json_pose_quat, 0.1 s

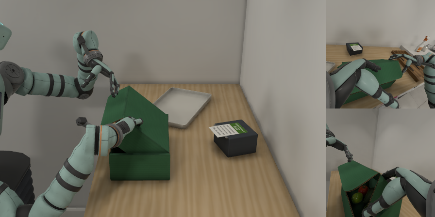R 552 -39 1033, -17 73 -67, 77 52 37, 81, tips 13 -11 103, 18 89 104, 4 91 105. L 457 107 1104, -16 -83 -54, -97 3 24, 81, tips 13 11 103, 17 -85 105, 3 -90 105. Base. Camera 724 -1119 1627, -4 90 -43, 100 5 0
{"right": {"position": [0.552, -0.039, 1.033], "rotation": [0.244, -0.366, -0.836, -0.329], "gripper": 0.081, "thumb": [0.013, -0.011, 0.103], "index": [0.018, 0.089, 0.104], "middle": [0.004, 0.091, 0.105]}, "left": {"position": [0.457, 0.107, 1.104], "rotation": [0.410, 0.650, -0.589, 0.250], "gripper": 0.081, "thumb": [0.013, 0.011, 0.103], "index": [0.017, -0.085, 0.105], "middle": [0.003, -0.090, 0.105]}, "base": [0.000, 0.000, 0.000]}

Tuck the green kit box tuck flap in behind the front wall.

{"right": {"position": [0.551, -0.041, 1.034], "rotation": [0.244, -0.365, -0.836, -0.328], "thumb": [0.013, -0.012, 0.103], "index": [0.018, 0.089, 0.105], "middle": [0.004, 0.090, 0.105]}, "left": {"position": [0.441, 0.080, 1.097], "rotation": [0.437, 0.679, -0.543, 0.232], "index": [0.018, -0.089, 0.105], "middle": [0.003, -0.091, 0.105]}}
